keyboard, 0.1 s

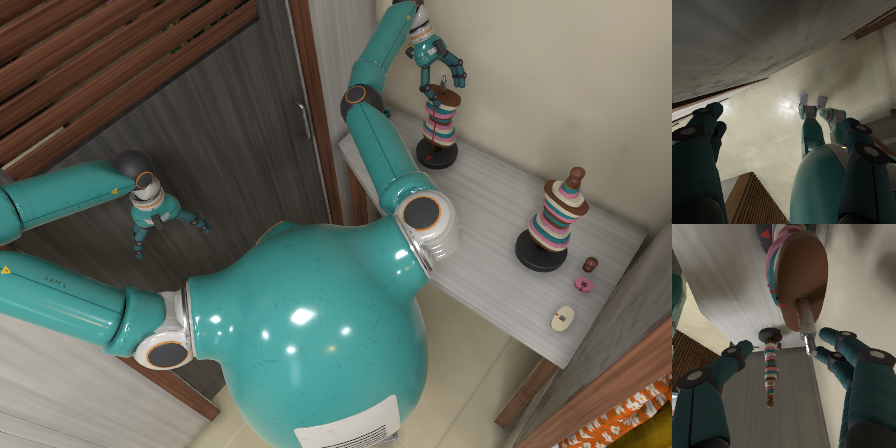R 196 839 953, 41 83 -38, 71 -3 70, 71, tips 0 -44 146, 12 47 147, -12 41 147. L -443 836 555, -9 100 3, 93 8 35, 126, tips 0 75 145, 12 -74 147, -12 -74 147. Base. Camera 1113, -9 82 56, 99 10 0

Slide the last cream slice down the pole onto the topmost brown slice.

R> d8 r1 s23 k1 e1 j2 z14
